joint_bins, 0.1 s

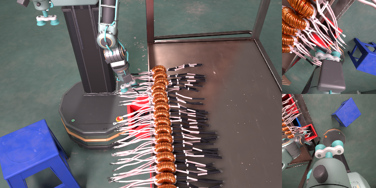R joints 151 -7 41 103 21 -48 24, 459 6 370, 0 0 -100, 0 -100 0, 40. L joints 111 1 10 111 23 1 29, 451 266 38, 3 23 -97, 45 -87 -19, 40. Torso joints 713. Camera 1309 352 847, -71 -3 -70, 0 100 -4

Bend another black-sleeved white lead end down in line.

128 128 128 128 128 128 128 255 129 130 129 129 123 129 123 255 128
